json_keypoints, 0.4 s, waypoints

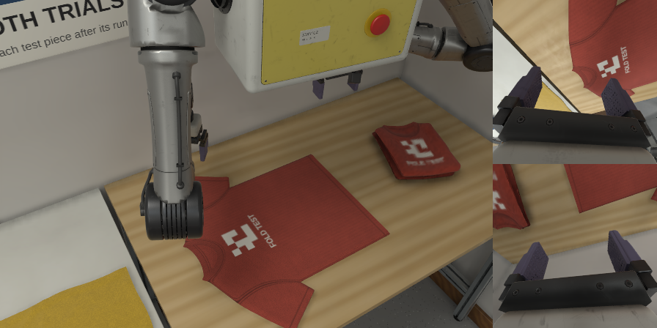R 219 -220 298, 0 0 -100, 0 100 0, 94. L 200 210 229, 0 0 -100, -50 -86 0, 94. Base. Camera -637 370 998, 67 -26 -70, -36 -93 0
{"right": {"points": [219.4, -220.0, 418.5, 219.4, -277.2, 298.6, 219.3, -163.2, 298.4]}, "left": {"points": [199.4, 210.0, 349.5, 171.1, 160.5, 229.5, 228.5, 259.0, 229.4]}, "base": [0.0, 0.0, 0.000]}

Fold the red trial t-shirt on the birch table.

{"right": {"points": [219.7, -220.0, 418.9, 219.8, -277.1, 298.9, 219.8, -163.1, 298.9]}, "left": {"points": [199.6, 209.9, 349.4, 171.3, 160.6, 229.4, 228.7, 259.1, 229.4]}, "base": [1.5, -8.7, 0.117]}
